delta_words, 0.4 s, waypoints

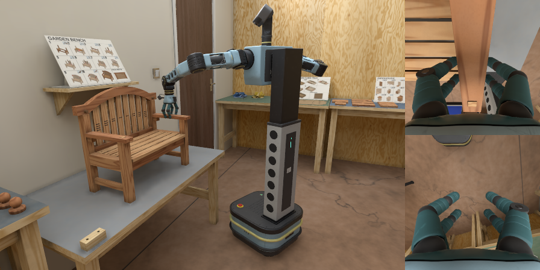R 662 153 2110, 0 100 0, -63 0 78, 44, tips 19 -30 131, 19 30 131, -19 30 131, -19 -30 131. L -215 322 1635, 0 100 0, 47 0 88, 45, tips 18 30 130, 19 -31 131, -19 -31 131, -19 30 131. Base. Camera 648, -1 27 96, 100 3 0

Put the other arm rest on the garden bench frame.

R right 0 open 1t500500500m500500500r500501500 L down 1 away 1 tipaway 0 open 24t500513500i500487500m500487500r500513500 B500500500
